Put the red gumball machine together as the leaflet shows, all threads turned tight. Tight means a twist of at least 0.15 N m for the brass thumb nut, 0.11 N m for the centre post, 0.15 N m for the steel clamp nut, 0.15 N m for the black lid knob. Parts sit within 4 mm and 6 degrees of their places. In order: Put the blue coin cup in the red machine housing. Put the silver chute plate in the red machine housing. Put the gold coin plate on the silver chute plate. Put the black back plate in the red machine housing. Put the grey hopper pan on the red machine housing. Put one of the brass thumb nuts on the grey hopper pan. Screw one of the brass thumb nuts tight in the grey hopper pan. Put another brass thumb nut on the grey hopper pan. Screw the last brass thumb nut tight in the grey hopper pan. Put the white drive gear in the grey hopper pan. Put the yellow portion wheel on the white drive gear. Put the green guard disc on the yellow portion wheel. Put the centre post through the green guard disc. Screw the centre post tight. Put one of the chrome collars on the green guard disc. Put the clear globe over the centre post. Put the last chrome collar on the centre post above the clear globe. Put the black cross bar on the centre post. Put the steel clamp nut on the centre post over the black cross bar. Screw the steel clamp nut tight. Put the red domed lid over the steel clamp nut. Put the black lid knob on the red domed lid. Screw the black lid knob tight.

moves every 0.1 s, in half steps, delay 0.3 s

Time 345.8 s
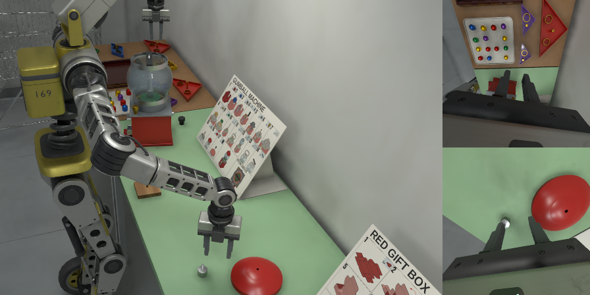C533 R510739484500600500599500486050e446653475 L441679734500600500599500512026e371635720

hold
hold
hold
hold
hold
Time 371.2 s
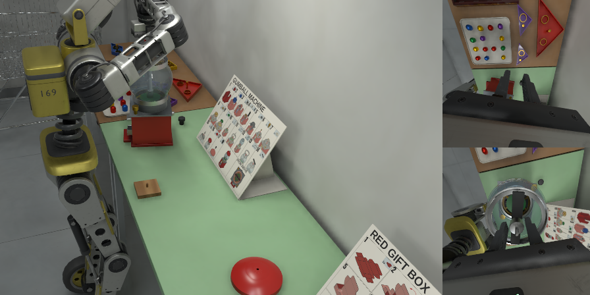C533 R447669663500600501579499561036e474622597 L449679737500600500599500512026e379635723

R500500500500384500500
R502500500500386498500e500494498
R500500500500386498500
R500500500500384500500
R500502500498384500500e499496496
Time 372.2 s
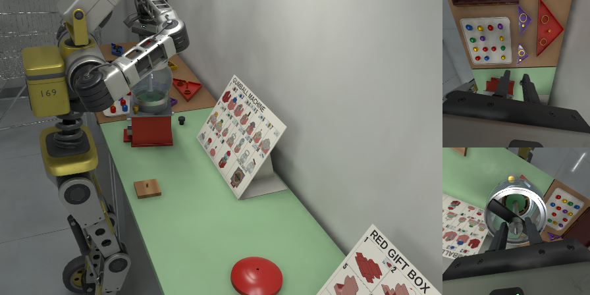C533 R447669663500600501404500529036e475626598 L449679737500600500599500512026e379635723

hold
hold
R500500500500502500464
hold
hold
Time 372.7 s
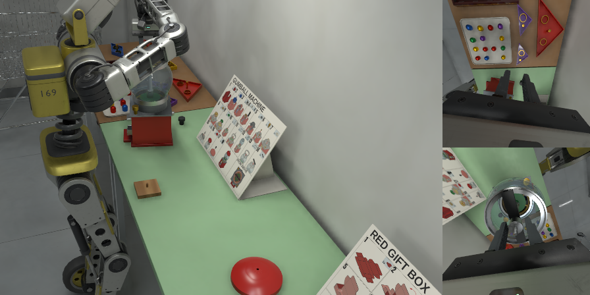C533 R447669663500600501401500488036e476628598 L449679737500600500599500512026e379635723

hold
R498500500500508500500
R498500500500548500500e497486496
R498500498500592502500
R498500498500612502500
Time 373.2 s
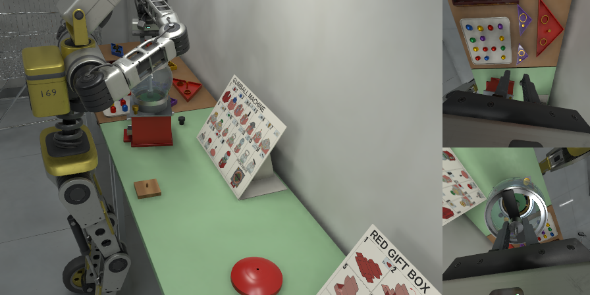C533 R447669663500600501400500491026e476628598 L449679737500600500599500512026e379635723

R498500500498614502500
R498500500498616502500
R498500500500616502500
R498500500502616502500
R498500500500616502500
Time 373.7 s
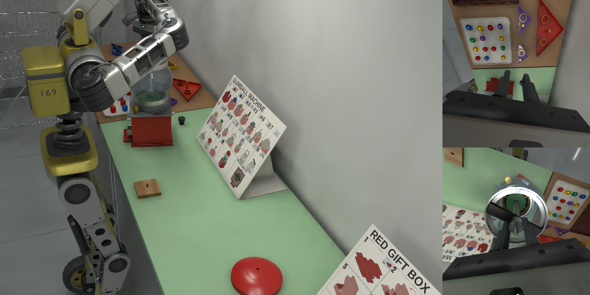C533 R447670663500600500438500579026e474623597 L449679737500600500599500512026e379635723

R496500501500616502500e492476491
R498500500502616502500
R498500500502616502500
R498500500500616502500
R498500500500616502500
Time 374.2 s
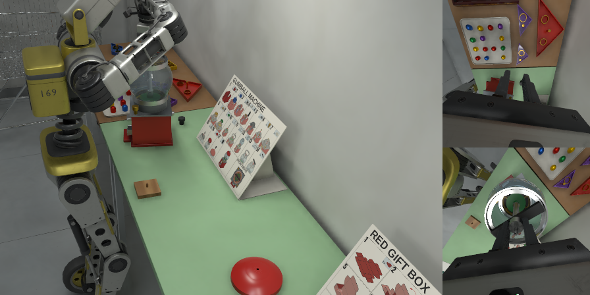C533 R447670663500600501542500591026e472617595 L449679737500600500599500512026e379635723

R498500500500616502500
R498500500500614502500e480470494
R498500500500614502500
R498500500500616502500
R498500500500616502500
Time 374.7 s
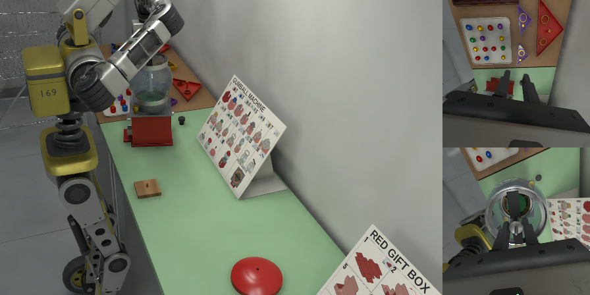C533 R447670663500600502600500505026e469611594 L449679737500600500599500512026e379635723

R498500500500616502500
R498500500500616502500
R498500500500616502500e484486499
R498500500500616502500e496496499
R498500500500616502500e504502499
